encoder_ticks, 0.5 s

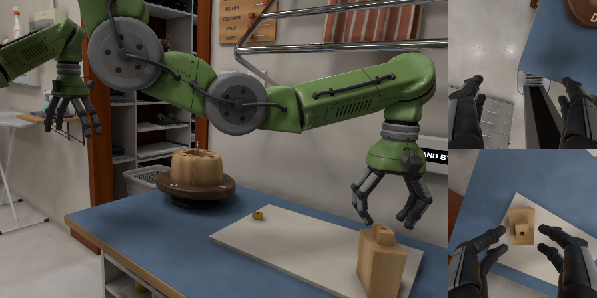R joints 59 14 43 49 131 134 -34, 338 -631 163, 0 1 -100, -26 97 0, 53, tips 18 -34 146, 18 35 147, -18 35 147, -18 -34 146. L joints -6 -58 93 84 105 165 -159, 349 169 251, 0 0 -100, 0 -100 0, 126, tips 18 74 147, 18 -74 147, -18 -74 147, -18 74 147. Torso joints 829. Base. Camera -302 -556 403, 90 37 -21, 39 -92 4
2724,2203,2533,2607,3537,3569,1666,53,18,-34,146,18,35,147,-18,35,147,-18,-34,146,1983,1390,3103,2999,3243,3923,236,126,18,74,147,18,-74,147,-18,-74,147,-18,74,147,829,0,0,2048

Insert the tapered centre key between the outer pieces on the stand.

2724,2207,2522,2607,3543,3559,1678,48,18,-31,146,18,31,147,-18,31,147,-18,-30,146,1982,1390,3103,2998,3242,3923,236,126,18,74,147,18,-74,147,-18,-74,147,-18,74,147,829,0,0,2048
